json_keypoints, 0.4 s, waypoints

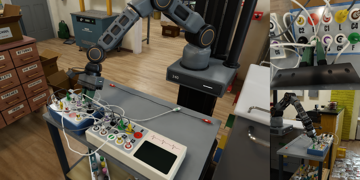R 609 -255 931, 47 4 -88, 7 -100 0, 11. Base. Camera 1004 283 1372, -69 -50 -53, -59 81 1
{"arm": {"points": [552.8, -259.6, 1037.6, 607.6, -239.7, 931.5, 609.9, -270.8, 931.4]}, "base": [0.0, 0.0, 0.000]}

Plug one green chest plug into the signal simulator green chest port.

{"arm": {"points": [538.3, -290.2, 1037.7, 592.9, -271.8, 931.5, 595.0, -299.9, 931.4]}, "base": [0.0, 0.0, 0.001]}
